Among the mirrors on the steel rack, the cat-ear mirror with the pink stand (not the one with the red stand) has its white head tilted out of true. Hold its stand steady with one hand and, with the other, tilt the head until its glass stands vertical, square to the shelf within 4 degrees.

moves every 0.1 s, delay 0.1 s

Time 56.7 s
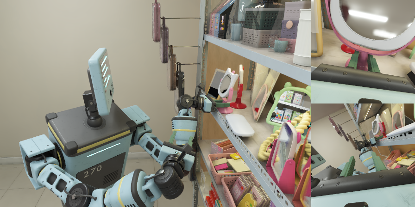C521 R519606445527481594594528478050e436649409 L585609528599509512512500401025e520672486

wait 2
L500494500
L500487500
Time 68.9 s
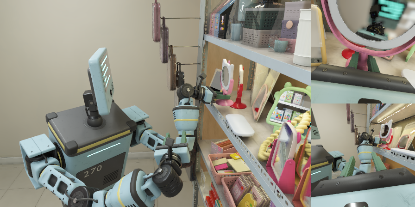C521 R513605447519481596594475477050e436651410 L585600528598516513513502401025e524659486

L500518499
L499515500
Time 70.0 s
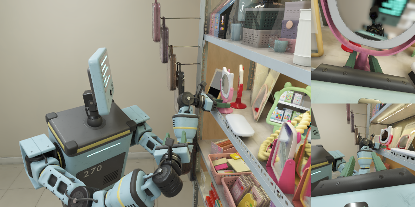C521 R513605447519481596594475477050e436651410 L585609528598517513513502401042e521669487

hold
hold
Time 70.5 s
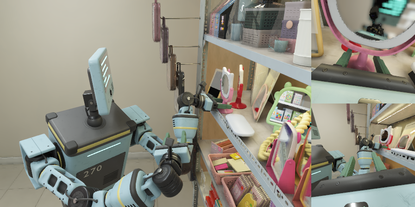C521 R513605447519481596594475477050e436651410 L585609528598516513513502401064e521669487

L483496498500501498500
L476495497500500497500e495500496
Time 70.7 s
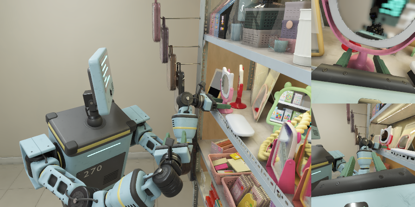C521 R513605447519481596594475477050e436651410 L584609527598516512512502401064e521669486

L470494496499500497500e494500494
L466493496499500497500
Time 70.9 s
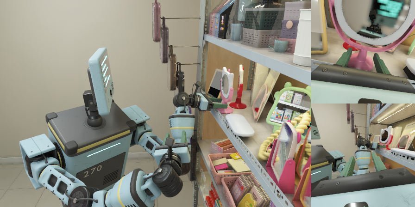C521 R513605447519481596594475477050e436651410 L578608527598514512512502401064e520669485

L468493497499500497500
L477495497500500498500
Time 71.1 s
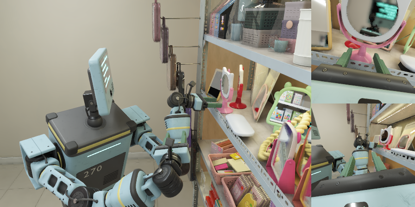C521 R513605447519481596594475477050e436652410 L571606526599511512512501401064e518669483

L487497498500500499500
hold
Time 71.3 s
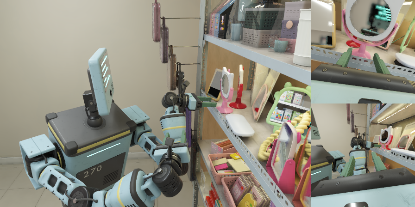C521 R513605447519481596594475477050e436652410 L565605525599509512512500401064e516668482

hold
hold
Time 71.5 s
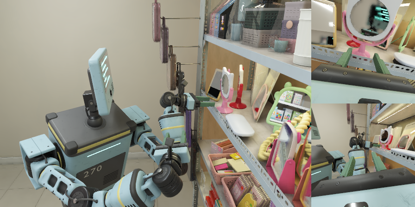C521 R513605447519481596594475477050e436652410 L564605525599509512512500401064e516667482

hold
hold
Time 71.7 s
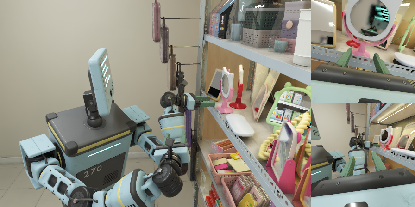C521 R513605447519481596594475477050e436652410 L564605525599509512512500401064e516667482

hold
hold
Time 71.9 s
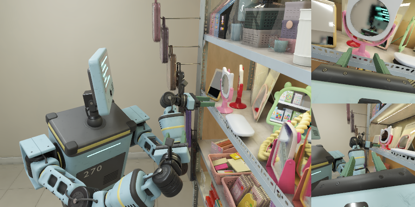C521 R513605447519481596594475477050e436652410 L564605525599509512512500401064e516667482

hold
hold
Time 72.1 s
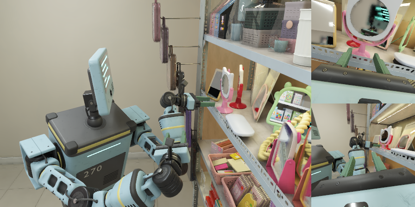C521 R513605447519481596594475477050e436652410 L564605525599509512512500401064e516667482

hold
hold
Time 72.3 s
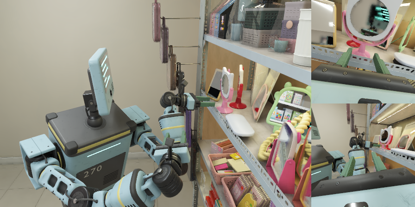C521 R513605447519481596594475477050e436652410 L564605525599509512512500401064e516667482

done
